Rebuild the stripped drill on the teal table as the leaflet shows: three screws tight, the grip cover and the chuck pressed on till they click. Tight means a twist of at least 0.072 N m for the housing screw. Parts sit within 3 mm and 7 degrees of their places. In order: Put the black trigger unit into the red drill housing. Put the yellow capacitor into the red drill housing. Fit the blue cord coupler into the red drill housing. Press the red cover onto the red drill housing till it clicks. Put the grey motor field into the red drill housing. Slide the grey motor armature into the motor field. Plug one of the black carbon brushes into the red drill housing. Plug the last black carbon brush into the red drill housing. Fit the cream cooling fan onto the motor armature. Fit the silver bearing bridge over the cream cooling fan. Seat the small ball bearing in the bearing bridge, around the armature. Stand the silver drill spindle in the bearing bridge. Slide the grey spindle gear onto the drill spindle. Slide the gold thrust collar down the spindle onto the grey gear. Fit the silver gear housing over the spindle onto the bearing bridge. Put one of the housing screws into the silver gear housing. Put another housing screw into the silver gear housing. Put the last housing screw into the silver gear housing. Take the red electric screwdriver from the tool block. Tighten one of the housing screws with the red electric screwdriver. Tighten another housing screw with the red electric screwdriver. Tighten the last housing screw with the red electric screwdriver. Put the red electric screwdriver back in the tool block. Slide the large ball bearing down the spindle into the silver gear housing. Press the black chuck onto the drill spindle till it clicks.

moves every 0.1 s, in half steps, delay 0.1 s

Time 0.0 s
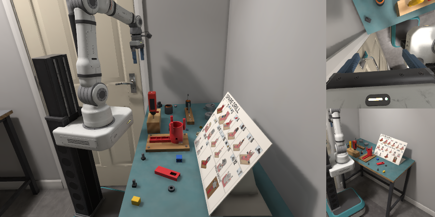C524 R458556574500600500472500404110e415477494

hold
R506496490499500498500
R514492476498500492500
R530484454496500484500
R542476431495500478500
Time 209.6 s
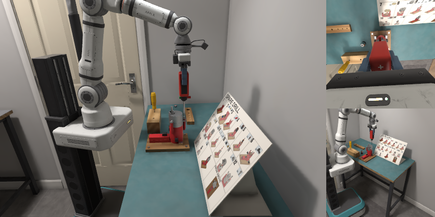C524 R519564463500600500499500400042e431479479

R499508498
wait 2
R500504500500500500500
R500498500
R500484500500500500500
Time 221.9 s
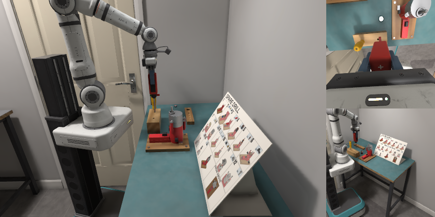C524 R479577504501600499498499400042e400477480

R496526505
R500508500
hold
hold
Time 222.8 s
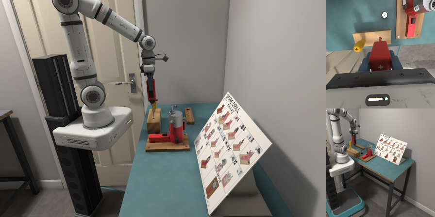C524 R479582504500600500498500400042e402476481

R497510499
R497510499
R502510499
R503510501
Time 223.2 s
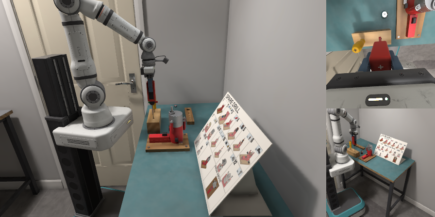C524 R479584504500600500498500400042e403476481

R500510500
R498510501
R499510498
R499510498
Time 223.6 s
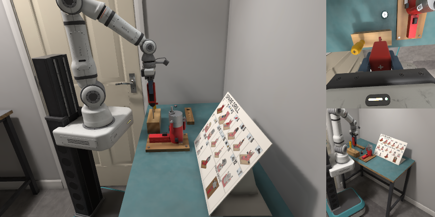C524 R479587504500600500498500400042e405476482

R500508500
R500508500
R500510500
R500510500
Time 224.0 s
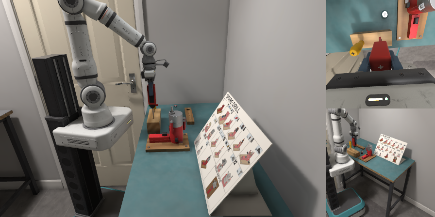C524 R479589504501600500498500400042e407476482

R500510500
R500510500
R498510501
R498510501
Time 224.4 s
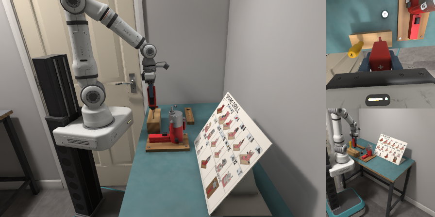C524 R479591504500600500498500400042e409476483

R500510500
R500510500
R500510500
R499510498
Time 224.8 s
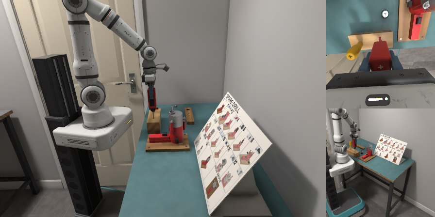C524 R479594504500600500498500400042e411476483

R500508500
R500508500
R500510500
R499510498
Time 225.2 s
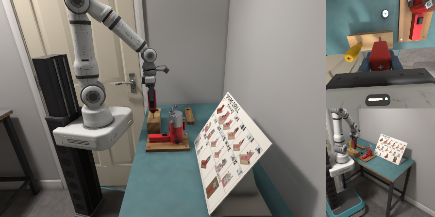C524 R479597504500600500498500400042e412476484

R500510500
R498508501
R498504501
hold
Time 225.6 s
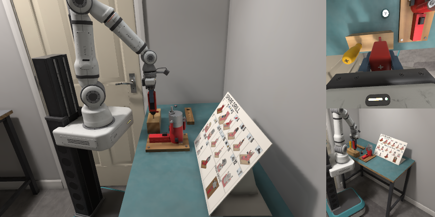C524 R479598504501600500498500400042e414476484

hold
R500502500500500500520
hold
hold
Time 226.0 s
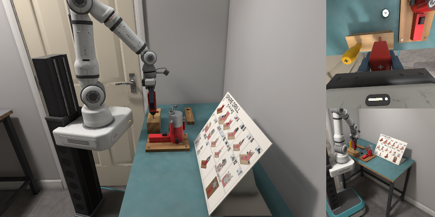C524 R479599504501600500498500400052e414476484

hold
hold
hold
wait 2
R500482500
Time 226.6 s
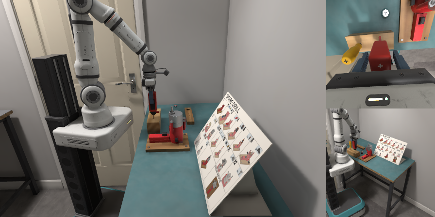C524 R479599504500600500498500400062e414476484

R500462500
R500436500
R503422505
R513428525
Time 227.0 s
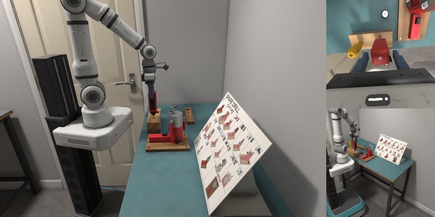C524 R479585505501600500498500400062e406476482

R522452549500500500473
R537488580
R548518601
R553542613499500503500
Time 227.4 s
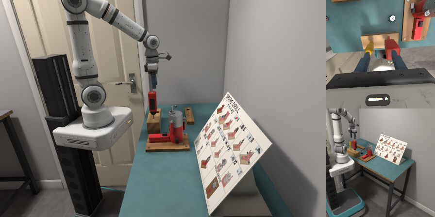C524 R487584522501600499498499400041e414476485

R553554614
R553558613
R552560611
R550562612
